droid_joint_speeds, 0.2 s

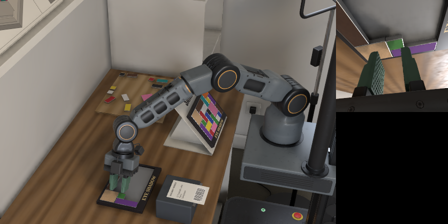R joints -38 54 63 21 50 -59, 533 427 52, 3 36 -93, -100 8 0, 27. Torso joints 415. Base. Camera 110 1479 1111, 20 -80 -57, -97 -25 1

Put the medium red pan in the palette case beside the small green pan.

[0.25, -0.31, 0.45, -0.06, -0.24, 0.35, 0.44, 0.000, 0.000, 0.000, 0.00]
